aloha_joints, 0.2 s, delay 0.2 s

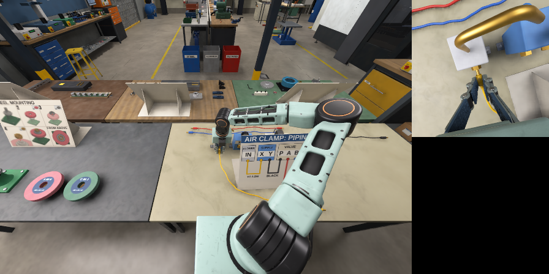R joints 46 72 73 118 -87 66 70, 477 53 60, 10 -1 -100, -2 -100 1, 14. Torso joints 455. Base. Head 0 49. Camera -2 135 729, 66 0 -75, 0 -100 0
[0.811, 1.263, 1.274, 2.059, -1.525, 1.148, 1.228, 0.10, 0.455, 0.000, 0.000, 0.000, 0.000, 0.851]

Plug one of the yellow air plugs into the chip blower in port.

[0.803, 1.265, 1.270, 2.034, -1.521, 1.147, 1.210, 0.00, 0.455, 0.000, 0.000, 0.000, -0.001, 0.851]
